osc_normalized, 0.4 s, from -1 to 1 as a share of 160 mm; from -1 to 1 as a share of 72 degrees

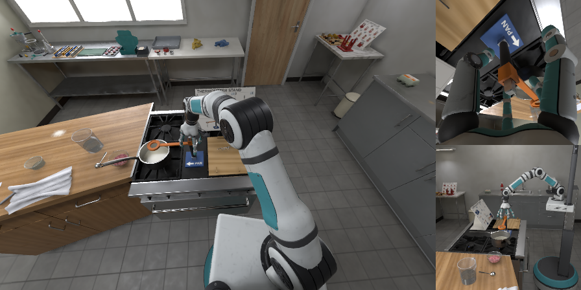R 560 433 215, -3 17 -99, -21 96 17, 90, tips 0 -53 153, 87 -28 146, 33 41 153, -34 40 153, -87 -28 146. Base. Head 8 52. Camera 17 200 908, 61 8 -79, 14 -99 0

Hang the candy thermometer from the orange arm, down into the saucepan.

[0.000, 0.000, 0.000, 0.000, 0.000, 0.000, -1.00, 0.000, -0.055, -0.020, 0.000, 0.000, 0.000, 0.006, 0.018, -0.006, -0.012, 0.024, -0.009, 0.000, 0.000, 0.000, 0.000, 0.000, 0.000, 0.000, 0.000]
